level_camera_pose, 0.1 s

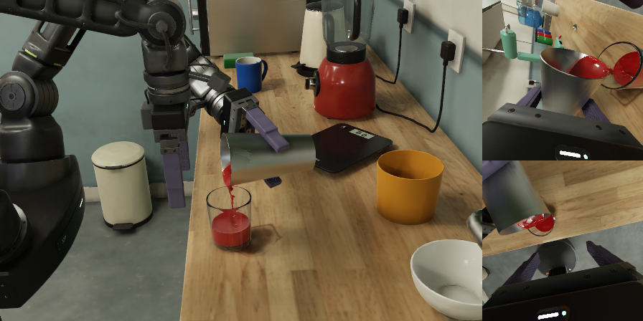R -122 433 774, 0 100 0, 3 0 -100, 110. L 37 436 826, 52 34 -79, -14 94 32, 78. Camera 590, -2 46 89, 100 5 0
R469608443500600500503500400110 L509609457552534421486594532078

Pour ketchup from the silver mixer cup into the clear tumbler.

L509609457552534421486594532068
